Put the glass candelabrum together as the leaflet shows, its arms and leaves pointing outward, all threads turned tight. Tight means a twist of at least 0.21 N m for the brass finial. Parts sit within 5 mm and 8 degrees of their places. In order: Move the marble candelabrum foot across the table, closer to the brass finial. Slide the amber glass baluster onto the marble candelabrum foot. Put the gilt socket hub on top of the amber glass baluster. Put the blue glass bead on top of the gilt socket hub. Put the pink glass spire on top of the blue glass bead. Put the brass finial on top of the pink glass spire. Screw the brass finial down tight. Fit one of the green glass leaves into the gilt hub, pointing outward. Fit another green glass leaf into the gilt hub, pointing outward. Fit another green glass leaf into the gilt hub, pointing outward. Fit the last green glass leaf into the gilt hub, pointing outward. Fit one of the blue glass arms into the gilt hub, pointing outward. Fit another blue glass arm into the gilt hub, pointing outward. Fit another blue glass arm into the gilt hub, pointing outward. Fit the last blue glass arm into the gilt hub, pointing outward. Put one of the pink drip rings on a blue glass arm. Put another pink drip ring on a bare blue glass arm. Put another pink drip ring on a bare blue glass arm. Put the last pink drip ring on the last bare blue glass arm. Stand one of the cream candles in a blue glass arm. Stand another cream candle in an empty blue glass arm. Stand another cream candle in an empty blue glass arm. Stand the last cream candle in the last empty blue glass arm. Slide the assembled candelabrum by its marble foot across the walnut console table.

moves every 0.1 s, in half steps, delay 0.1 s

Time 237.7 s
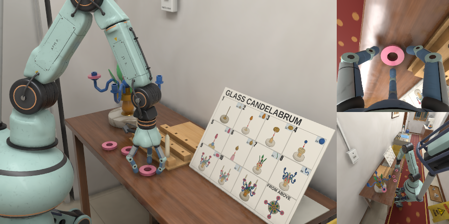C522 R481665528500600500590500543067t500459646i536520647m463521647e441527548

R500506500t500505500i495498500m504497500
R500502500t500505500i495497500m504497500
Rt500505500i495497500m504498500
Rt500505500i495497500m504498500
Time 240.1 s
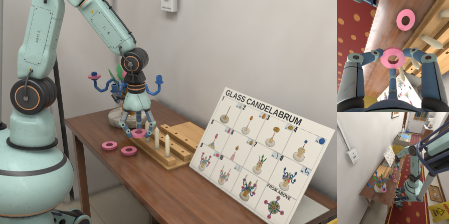C522 R471637547501600500585499552050t500468646i528517646m470517646e409514558

R468430571502490500500
R468428571502490500500
R468428571502488502500
R468428569502488502500
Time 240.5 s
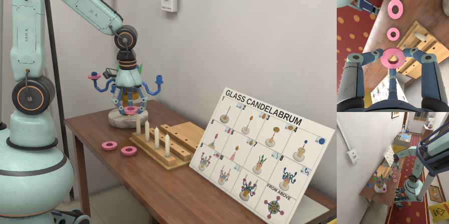C522 R463619565502600501580498560050t500468646i528517646m470517646e387511556

R468430571502490502500
R469432573502490502500
R465442580502488502500i479485491
R462456586504488500500
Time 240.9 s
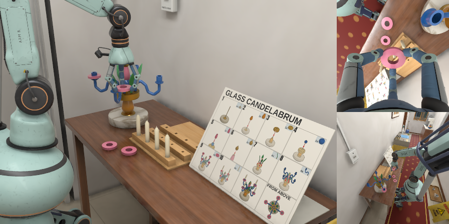C522 R455604580501600501575498566050t500468646i528517646m470517646e379511549

R460474590504488500500
R462488586502490502500
R470498567502492502500
R480500546
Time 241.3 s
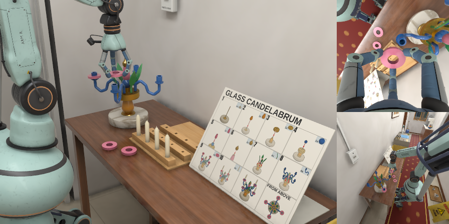C522 R447599598502600502569497572050t500468646i529517646m471517646e383510543

R488500525502496502500
R495500511
hold
hold
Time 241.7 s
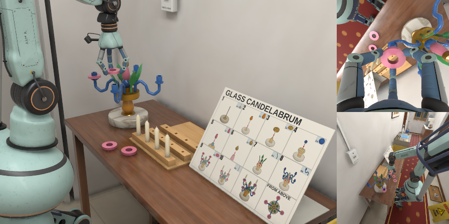C522 R444599603501600503568497574050t500468646i529517646m471517646e384510543

hold
hold
hold
R502522500502500500500
R502540498
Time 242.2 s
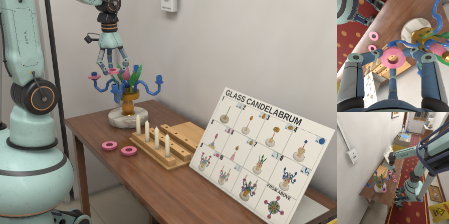C522 R445601603501600504568497574050t500468646i529516646m471517646e385510544

R502540498
R502530498
R500522500
R500516500
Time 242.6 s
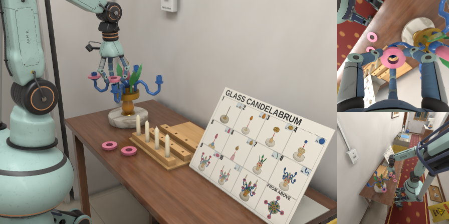C522 R445608602501600504568497574050t500468646i529516646m471517646e386510546

R500510500
R500508500
R500508500
R500508500
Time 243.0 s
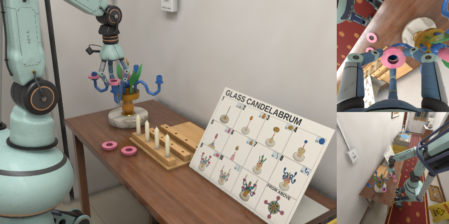C522 R445611603501600504568497574050t500468646i529516646m471517646e387510547

hold
hold
hold
hold
R500506500
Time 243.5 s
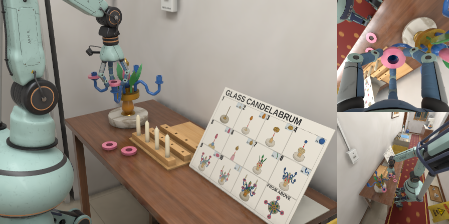C522 R445611603501600504568496573050t500468646i529516646m471517646e387510547

R500514500
R500516502
R500516502i479486491m520486491
R500516500
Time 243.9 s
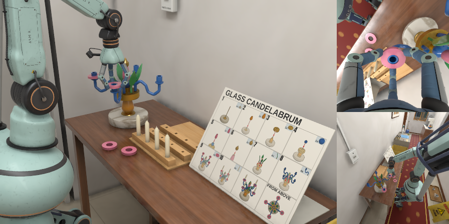C522 R445615603501600504568497573050t500468646i529516646m471517646e389510548

R500514500t500513496i484489494m516490494
R500508500t500505499i494496499m506497499
Rt500499500i501500500m499501500
R500500500t500497500i503502500m497502500
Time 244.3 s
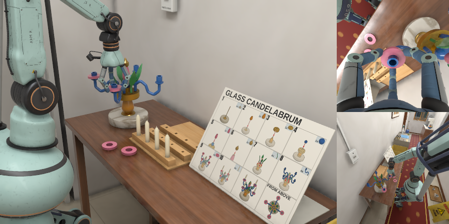C522 R445617603501600504568496573052t500467647i530517647m470517646e390510549

Rt500495500i504502500m496502500
Rt500490500i508505500m491505500
Ri507504500m494504500
Ri505503500
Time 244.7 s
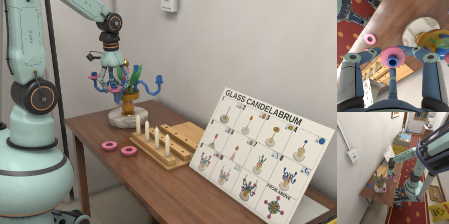C522 R445616603501600504568496573069t500458647i536521647m463521646e390510549

hold
hold
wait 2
R500474500
R502448498
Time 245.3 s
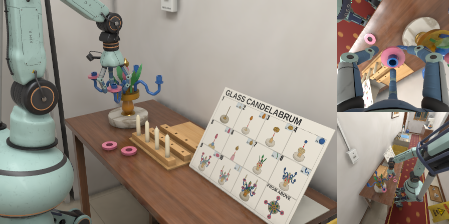C522 R445614603501600504568497574072t500456647i538522647m462522646e389510548

R505436487500502500500
R511438471500504502500
R523460444500510502500
R533488419498514500500t500498500i502501500m498501500
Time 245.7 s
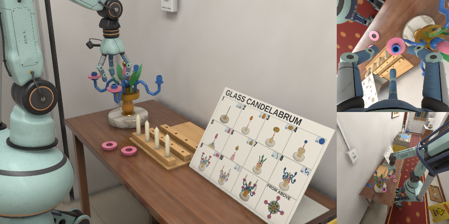C522 R448602596500600505570496571072t500456647i538522647m462522646e381510545

R534524414496516500500
R531554423496516500500
R525578441496516500500
R518592456496516500500
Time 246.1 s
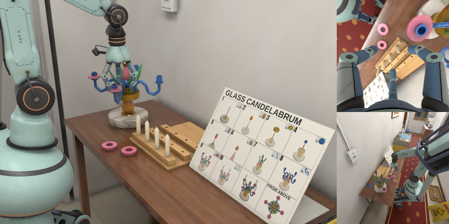C522 R454610581500600504577498563076t500454646i540523647m460523646e380511549

R515598462496514500500
R515600462498514500500
R513600463498514498500
R513600465498514498500
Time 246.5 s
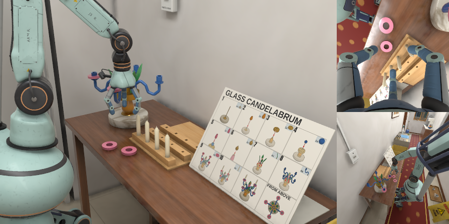C522 R458633572500600502585499553076t500454646i540523647m460523646e396511557

R513598467498514498500
R511590469498514498500
R508568475498510498500
R504548482498508500500
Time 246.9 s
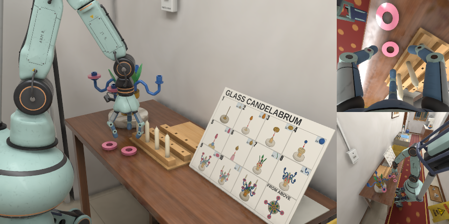C522 R461651566500600501589500545076t500454646i540523647m460523646e411515561

R503526490
R502512496
hold
hold
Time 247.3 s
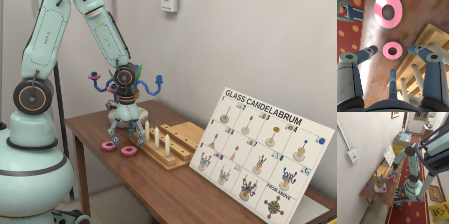C522 R461656564500600500590500543076t500454646i540523647m460523646e419517562

hold
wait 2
R500524500
R500544500t500505500i496498500m504497500
R502546500
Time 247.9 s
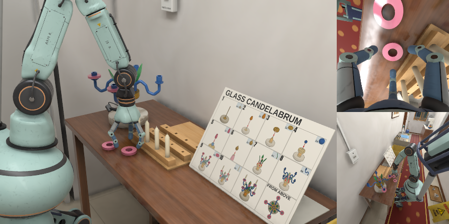C522 R461659564500600500590500543076t500454646i540523647m460523646e421518562

R500534500500500498500t500505500i496498500
R498520500t500505500i495498500m504498500
Rt500505500i496497500m504498500
Rt500505500i495497500m504498500
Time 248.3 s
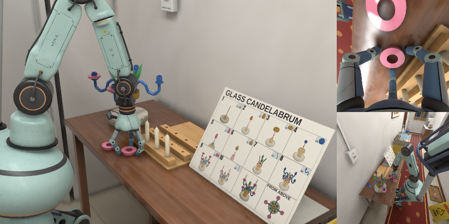C522 R461665564500600500590500543063t500461647i534520647m466520646e429522564

Rt500505500i496497500m504498500
Rt500505500i495497500m504498500
Rt500505500i495497500m504498500
R500502500t500499500i495497500m499500500
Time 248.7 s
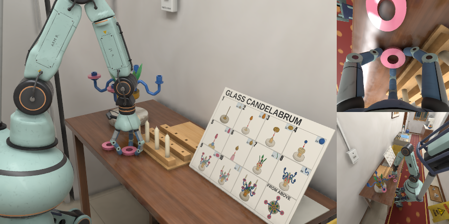C522 R461665564500600500590500543054t500466647i530517647m469518647e429522564

Rt500506498i492496497m508495498
Rt500513496i484491494m516490495
Rt500519493i478487490m523487490
Rm522487491
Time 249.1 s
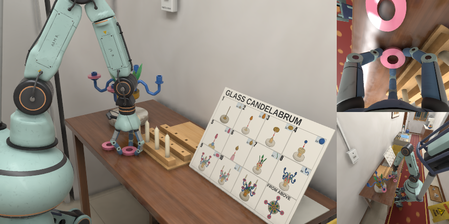C522 R461666564500600500590500543051t500467646i528516646m470517646e429522564

hold
hold
R500476500t500517494
R500448500
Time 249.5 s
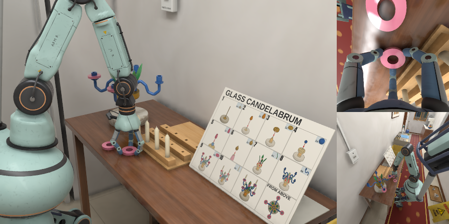C522 R461664564500600500590500543050t500468646i528516646m470517646e427521564

R500422500
R502408500500498500500
R502398500
R502392500500496502500
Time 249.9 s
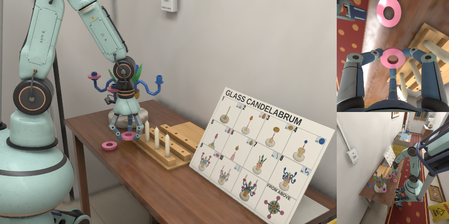C522 R461644564501600500590499544050t500468646i528516646m470517646e407513560

R500390500
R502390502500496502500
R505392506
R507392513500496502500
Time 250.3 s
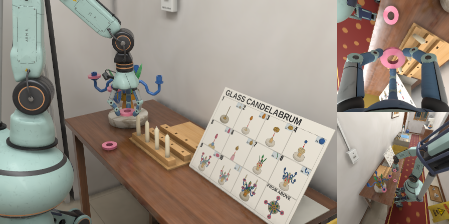C522 R461623564500600501589499546050t500468646i528516646m470517646e392511557

R513402531500496502500
R523412552500496502500
R533436575500496502500
R541460591500494502500
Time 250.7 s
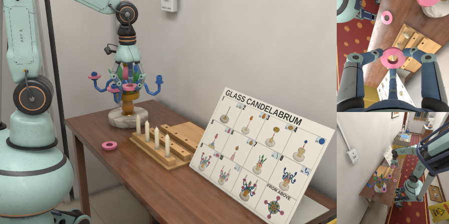C522 R465603572500600501587500549050t500468646i528516646m470517646e384511555

R543482598
R544496602502496500500
R544500604502496500500
R544502606502496500500
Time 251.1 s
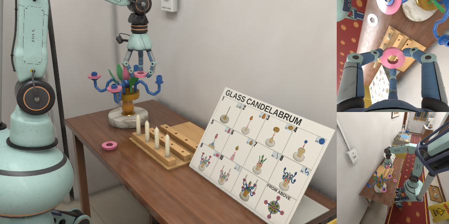C522 R474599596499600500586501552050t500468646i528516646m470517646e400512559

R542502605
R542502605504496500500
R542502603
R541502597502496500500
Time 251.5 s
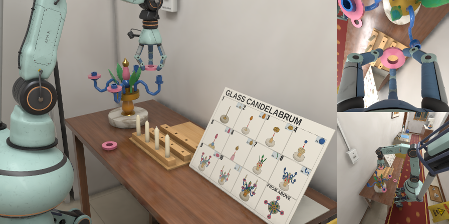C522 R482599615499600500585501553050t500468646i528516646m470517646e411516566

R533504577
R521504554
R511502531
R505500514
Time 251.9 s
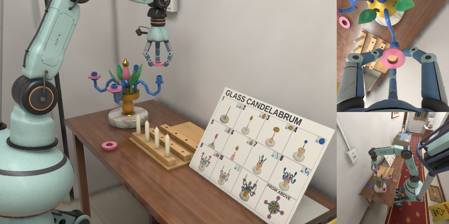C522 R488599630498600500584501554050t500468646i528516646m470517646e421522576

R502500504502498500500
hold
R500500500502500500500
hold
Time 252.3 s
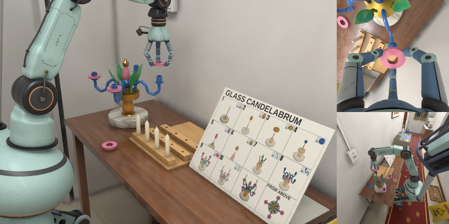C522 R488599631498600501583500555050t500468646i528516646m470517646e422523576

hold
R502520498
R502540496502500502500
R502542496
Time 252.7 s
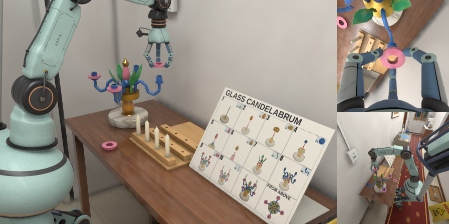C522 R488603631498600502584501555050t500468646i528516646m470517646e423523577

R500530498502500500500
R498520500
R500514500
R500512500
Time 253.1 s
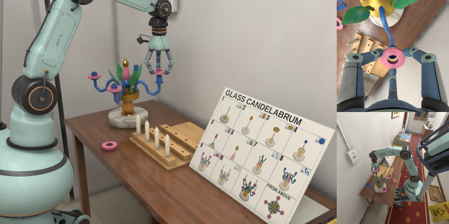C522 R488608630498600503584500555050t500468646i528516646m470517646e423523577

R500508500
R500506500
R500508500
Ri479488491m521486491
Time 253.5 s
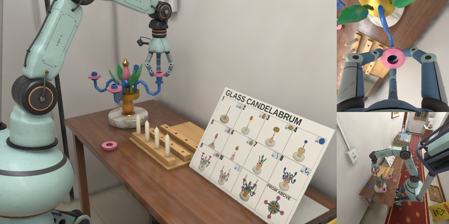C522 R488610630498600503584500555050t500468646i528516646m470517646e424524577

hold
hold
R500508500
R498514500
R498520500
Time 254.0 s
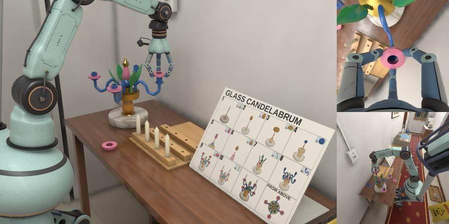C522 R489611630498600503584500555050t500468646i528516646m471517646e424524577

R498524502
R498530502m521488493
R498534502t500513496i483491494m516491495
Rt500504499i494497498m505497499
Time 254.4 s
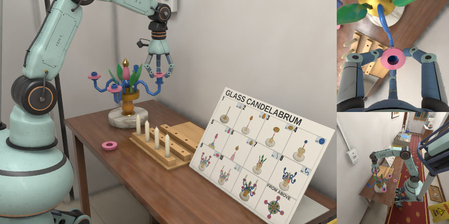C522 R488613630499600503584500555050t500468646i529516646m470518645e425524578

R500508500t500499500i501500500m500500499
Rt500497500i503501500m498501500
Rt500495500i504502500m497502500
Rt500490500i509505500m492504500
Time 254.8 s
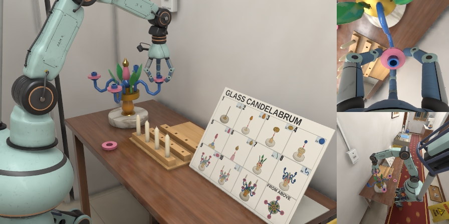C522 R488616630498600503584500555055t500465646i531518646m468519645e425525578

Ri507504500m491505501
Rt500495501m495502501
Rt500498501m499500501
hold
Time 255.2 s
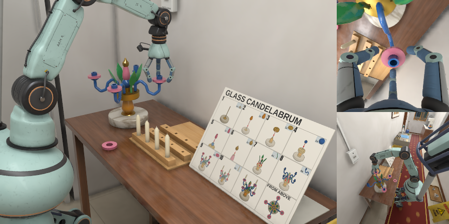C522 R488616630498600503584500555072t500456647i538522646m462522647e425524578

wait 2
R500482500
R500460502
R500444500
R500438500
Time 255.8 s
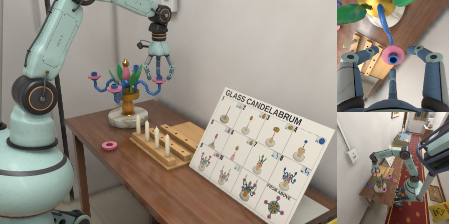C522 R488610631498600503584500555072t500456647i538522646m462522647e423523577

R500436500498500498500
R500440502496500498500
R500452502496500498500
R502466500496500498500
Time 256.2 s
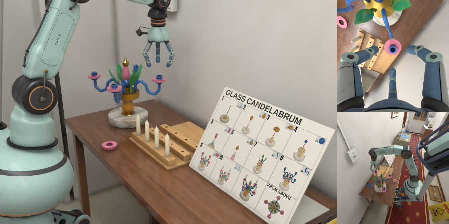C522 R488597631499600502584500555072t500456647i538522646m462522647e421522576

R500482500
R500494500
hold
hold
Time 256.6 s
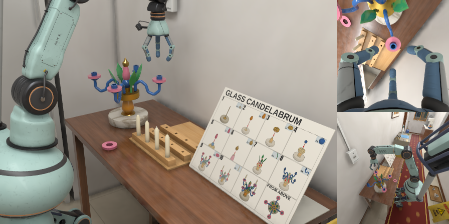C522 R488594631500600500584500555072t500456647i538522646m462522647e421522576

hold
B500502500
B500505500
B500505500
hold
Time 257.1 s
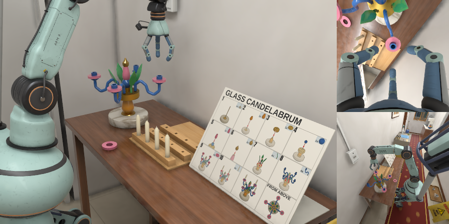C522 R487594631500600500584500555072t500456647i538522646m462522647e420522577

B500501500
B500502500
B500503500
B500504500
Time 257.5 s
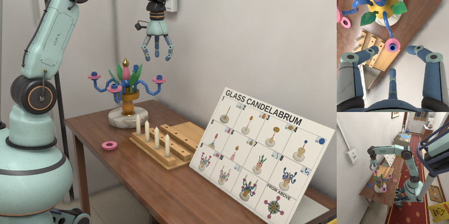C522 R487594632500600500584500555072t500456647i538522646m462522647e420522578

B500504500
B500505500
B500506500
B501507500
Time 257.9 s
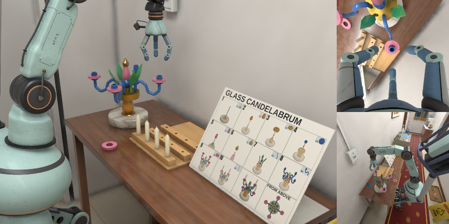C522 R485594633500600500584500555072t500456647i538522646m462522647e418522579

B501508500
B500508500
B500509500
B500509500
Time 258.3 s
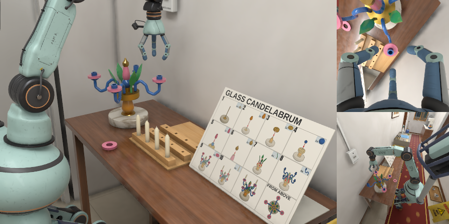C522 R483594636500600500584500555072t500456647i538522646m462522647e416522582

B501510500
B501510500
B500510500
B500510500
